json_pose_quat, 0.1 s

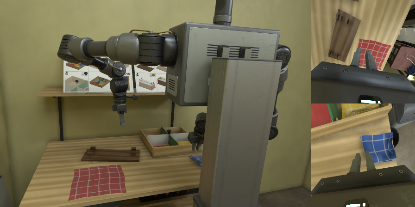R 366 -100 97, 36 -5 -93, 3 -100 7, 16. L 397 326 256, 0 -10 -99, -100 -2 0, 16. Base. Camera -667 417 614, 95 -24 -22, -24 -97 4
{"right": {"position": [0.366, -0.100, 0.097], "rotation": [0.030, 0.983, 0.018, 0.182], "gripper": 0.016}, "left": {"position": [0.397, 0.326, 0.256], "rotation": [0.035, 0.715, -0.698, 0.036], "gripper": 0.016}, "base": [0.000, 0.000, 0.000]}

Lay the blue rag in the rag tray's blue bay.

{"right": {"position": [0.366, -0.108, 0.062], "rotation": [0.030, 0.983, 0.028, 0.178], "gripper": 0.038}}
